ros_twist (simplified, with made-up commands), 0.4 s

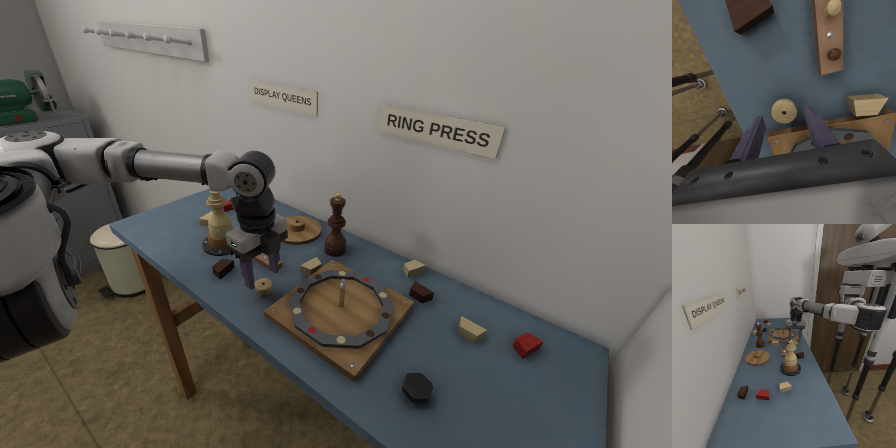R 586 -15 57, 0 0 -100, 98 -19 0, 54. Base. Camera 189 -365 498, 77 36 -52, 45 -89 5

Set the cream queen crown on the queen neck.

twist: {linear: {x: 0.002, y: -0.001, z: -0.038}, angular: {x: 0.00, y: 0.00, z: 0.00}}
gripper: {position: 0.054}
cmd_vel: {linear: {x: 0.000, y: 0.000}, angular: {z: 0.000}}
